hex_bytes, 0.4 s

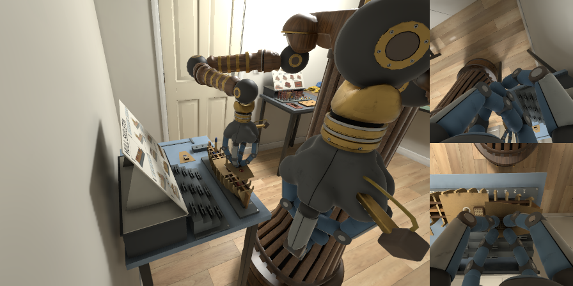R 112 462 687, 0 100 0, -39 0 -92, 17, tips 0 -18 177, 19 -1 178, 0 19 177, -21 -1 178. L 161 288 212, 1 100 0, -73 1 -68, 4, tips 0 16 165, -25 0 113, -1 -7 177, 15 0 151. Base. Camera 645, 2 49 87, 100 -4 0

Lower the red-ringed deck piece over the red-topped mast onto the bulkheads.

808805842800800800FC7800800800800800800800800800800800800800800800800800800FB6800800800800800800800800800800800800800800800
